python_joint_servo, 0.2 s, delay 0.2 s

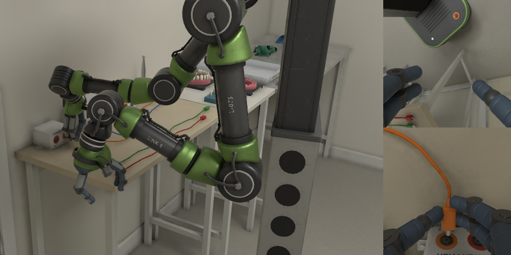R joints -4 27 67 -40 -100 -82, 623 -253 41, 2 0 -100, 15 99 0, 7, tips 0 -12 144, 12 11 146, -12 14 147. L joints 3 -19 137 -10 -98 -140, 331 211 126, -15 -30 -94, 69 65 -32, 59, tips 0 39 145, 12 -37 147, -12 -37 147. Torso joints 706. Base. Camera -80 1243 769, 18 -91 -39, -98 -21 5
right.servo_j([-0.068, 0.470, 1.167, -0.692, -1.742, -1.428])
right.gripper.move(0.007)
right.move_thumb(0.000, -0.012, 0.144)
right.move_index(0.012, 0.011, 0.146)
right.move_middle(-0.012, 0.014, 0.147)
left.servo_j([0.045, -0.328, 2.392, -0.177, -1.711, -2.437])
left.gripper.move(0.059)
left.move_thumb(0.000, 0.039, 0.145)
left.move_index(0.012, -0.037, 0.147)
left.move_middle(-0.012, -0.037, 0.147)
torso.move(0.706)
base.move(0.000, 0.000, 0.000)

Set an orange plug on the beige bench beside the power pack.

right.servo_j([-0.067, 0.471, 1.162, -0.693, -1.744, -1.380])
right.gripper.move(0.000)
right.move_thumb(0.000, 0.006, 0.135)
right.move_index(0.012, -0.003, 0.140)
right.move_middle(-0.012, -0.003, 0.139)
